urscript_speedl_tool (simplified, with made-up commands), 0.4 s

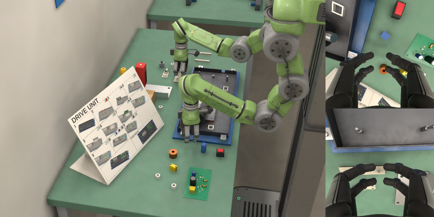R 72 1196 1854, 0 100 0, -21 0 -98, 15, tips 18 -15 131, 18 15 131, -18 15 131, -18 -15 131. L 88 1163 1336, -1 100 1, 15 1 -99, 27, tips 18 22 146, 18 -21 146, -18 -22 146, -18 22 146. Base. Camera 1246, -1 61 79, 100 2 0

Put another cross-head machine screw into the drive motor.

right: speedl(in_tool([-0.003, -0.006, 0.005, 0.01, 0.00, -0.01]), a=5)
right: rq_move(226)
right: set_thumb([0.000, 0.000, 0.000])
right: set_index([0.000, 0.000, 0.000])
right: set_middle([0.000, 0.000, 0.000])
right: set_ring([0.000, 0.000, 0.000])
left: speedl(in_tool([0.000, 0.000, 0.000, 0.00, 0.00, 0.00]), a=5)
left: rq_move(200)
left: set_thumb([0.000, 0.000, 0.000])
left: set_index([0.000, 0.000, 0.000])
left: set_middle([0.000, 0.000, 0.000])
left: set_ring([0.000, 0.000, 0.000])
set_base([0.000, 0.000, 0.000])
